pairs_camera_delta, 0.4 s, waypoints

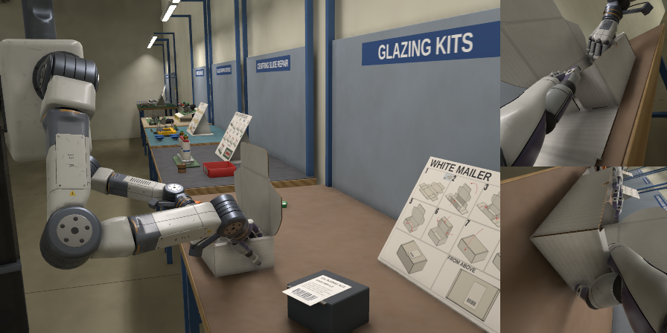R 15 235 1194, 57 73 37, -31 -23 92, 4, tips 15 42 123, 21 59 124, 4 61 124, -13 62 121, -27 63 110. L -125 219 1425, 37 87 -33, -63 49 60, 26, tips 49 -106 74, 27 -141 100, 4 -153 102, -18 -145 97, -40 -123 86. Base. Camera 480, -3 -98 -18

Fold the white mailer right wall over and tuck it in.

R: position x=+0 y=+14 z=+6 rotation rx=+3.1 ry=+0.6 rz=-3.9 grip=-4 thumb thumb_x=+5 thumb_y=+32 thumb_z=-18 index index_x=-1 index_y=-12 index_z=-5 middle middle_x=-1 middle_y=-7 middle_z=-3 ring ring_x=+1 ring_y=-5 ring_z=-2 little little_x=+0 little_y=-2 little_z=-1 | L: position x=-1 y=+11 z=+3 rotation rx=+0.3 ry=-0.2 rz=+2.0 grip=+3 thumb thumb_x=+4 thumb_y=+3 thumb_z=+2 index index_x=+0 index_y=-3 index_z=-4 middle middle_x=+0 middle_y=+0 middle_z=+0 ring ring_x=-4 ring_y=+9 ring_z=+9 little little_x=+0 little_y=+1 little_z=+1 | base forward=+0 left=+0 turn_left=+0.0
